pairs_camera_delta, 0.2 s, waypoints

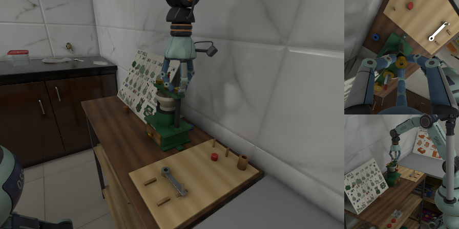R 21 -82 548, -2 90 44, -74 28 -60, 27, tips 0 -22 146, 19 11 146, -19 10 146. Base. Camera 394, 4 -89 -45

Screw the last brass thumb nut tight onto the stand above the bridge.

position x=+0 y=-4 z=-2 rotation rx=+1.1 ry=-40.9 rz=-20.4 grip=+1 thumb thumb_x=+0 thumb_y=+0 thumb_z=+0 index index_x=+1 index_y=+0 index_z=+0 middle middle_x=+0 middle_y=+0 middle_z=+0 | base forward=+0 left=+0 turn_left=+0.0
